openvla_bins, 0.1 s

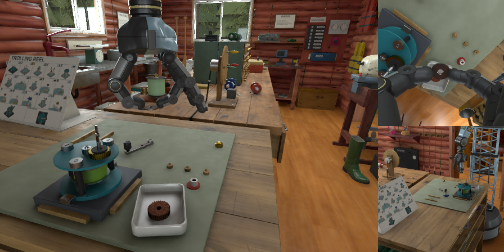R -82 -42 488, 0 93 36, 96 -10 27, 23, tips 0 -25 158, 30 106 171, 0 21 160, -30 106 171. Camera 1223, 1 -93 -35

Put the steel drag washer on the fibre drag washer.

113 131 118 128 121 126 14 128 128 128 128 128 128 128 128 128 128 128 128
